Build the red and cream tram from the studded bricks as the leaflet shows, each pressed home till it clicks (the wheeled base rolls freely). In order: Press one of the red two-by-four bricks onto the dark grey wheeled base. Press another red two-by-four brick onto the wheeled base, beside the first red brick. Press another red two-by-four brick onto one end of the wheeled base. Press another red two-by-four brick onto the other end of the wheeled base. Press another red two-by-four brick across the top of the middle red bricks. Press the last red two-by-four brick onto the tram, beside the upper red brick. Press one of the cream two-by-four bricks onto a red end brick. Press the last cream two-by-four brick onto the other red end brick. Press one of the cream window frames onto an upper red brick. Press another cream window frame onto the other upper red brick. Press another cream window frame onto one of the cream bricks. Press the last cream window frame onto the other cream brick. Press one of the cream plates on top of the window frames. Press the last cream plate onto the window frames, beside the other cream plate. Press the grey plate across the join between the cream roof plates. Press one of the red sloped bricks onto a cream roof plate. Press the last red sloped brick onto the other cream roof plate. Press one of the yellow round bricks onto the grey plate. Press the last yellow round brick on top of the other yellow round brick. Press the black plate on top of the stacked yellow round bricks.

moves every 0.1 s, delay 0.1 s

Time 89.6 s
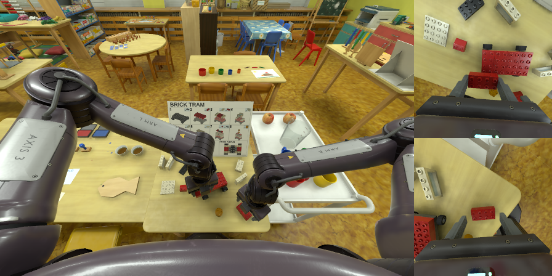C550 R536660288500600500556500417076e602558294 L493648305500600499594500533063e428542311 E499550

R500500499 L518502533e519503502
L513509525501499499500
L508512515500499499500
L503511506
L500508501
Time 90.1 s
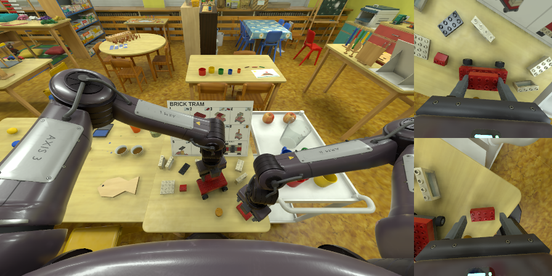C551 R536660287500600500556500417076e602558293 L501651319500600499593500536063e436544311 E499550

hold
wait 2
L499500499
hold
R498500499 L498500499
hold
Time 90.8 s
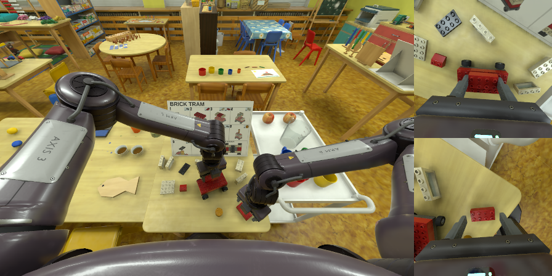C551 R536660288500600500556500417076e602558293 L501653320500600500593500536063e437545312 E499550

hold
hold
R499499499
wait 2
L500501498501500501500
hold
L499501498
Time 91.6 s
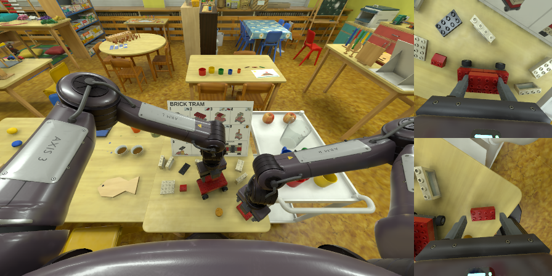C551 R536660287500600500556500417076e602558294 L501653319500600500593500536063e438545312 E499550

L499501499
L499502499
R499500499 L499503499
R498504499 L499505499
R497509498 L499508499
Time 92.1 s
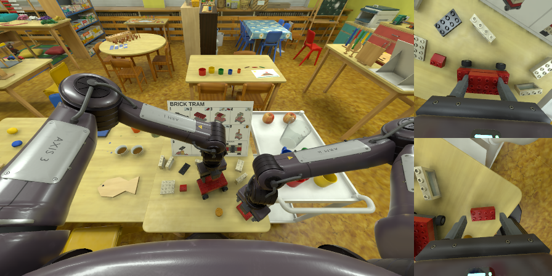C550 R536660288500600500556500417076e601558294 L501654320500600501593500536063e438546312 E499550

R497514498 L498511499
R498516500 L498513498
R499512500 L498511498
R499507500 L497510498
R500503500 L497506498
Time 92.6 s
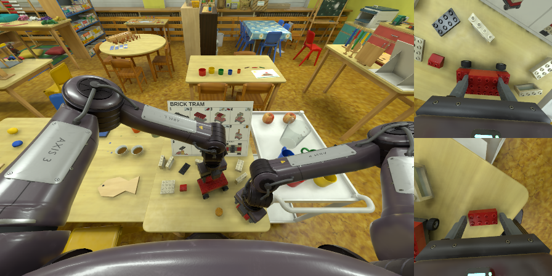C550 R535667288500600500556500417076e600562296 L501655320500600501593500536063e439547313 E499550

L497502498
R499499500 L497501498
hold
hold
hold
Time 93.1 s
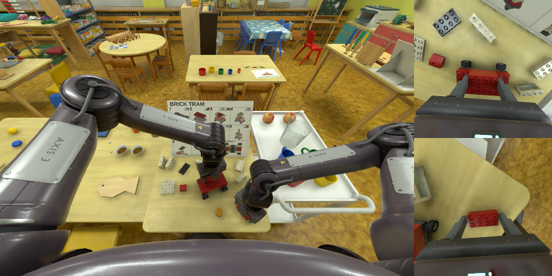C550 R535668287500600500556500417076e600563295 L501655320500600501593500536063e438547312 E499550

hold
hold
R499500499500499500460 L499501498500500501513
R499500499500499500460
R500499499500500500460
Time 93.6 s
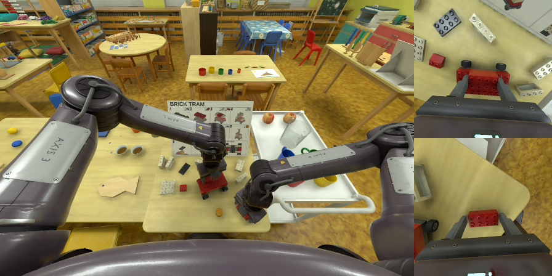C551 R535668287500600500557500418076e600563295 L501655320500600501593500536063e438547312 E499550

hold
R499499499500500500460
R499500499500500500490 L499500499
R499498500500500500490 L499496499
R499496500500500500490 L499489499
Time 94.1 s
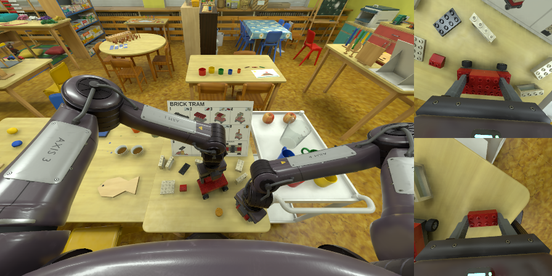C551 R535668287500600500557500418063e600563295 L501655319499600501593500536076e438547312 E499550

R497493501500497500500 L497478499
R493490503500492500500 L492467498500499500500
R489488506500488500500e488490510 L481465496500498499500e476478495
R486488509501485499500 L464475493500497500500e463481492
R483488510501481499500 L452486491500496500500e455488489
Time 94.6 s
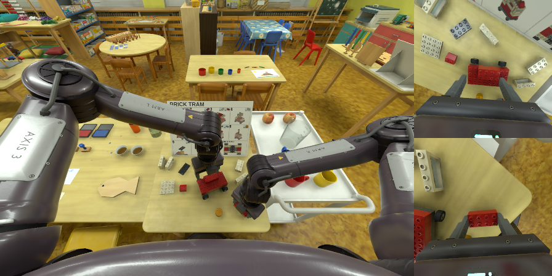C550 R532663290500600500568500426063e597560297 L494641318500600501593500538076e431539310 E499550

R482488512500479500500 L447495489500495500500e452495486
R481488513500479500500 L446499489500495500500e451497482
R482488513500478500500 L447500489499495500500e452498478
R482488513500478500500 L447499490500495500500e453499473
R482488512500478500500 L447499490500495501500e453500469
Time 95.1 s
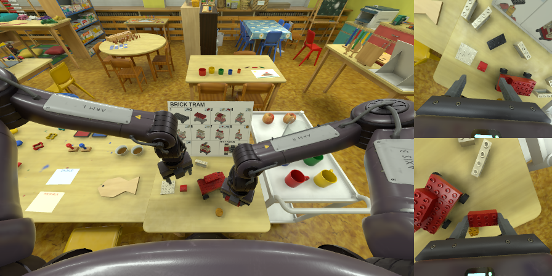C551 R522657297500600500592500460063e588555303 L466639313500600501589500546076e405535301 E499550

R482488512500478500500 L447499489500495501500e456503465
R482488513501479500500 L447500489500495500500e456509459
R482489513501479500500 L447500490500495500500e457518454
R482489512500478500500 L447499490500495501500
R484490511500480500500 L447499490500495501500
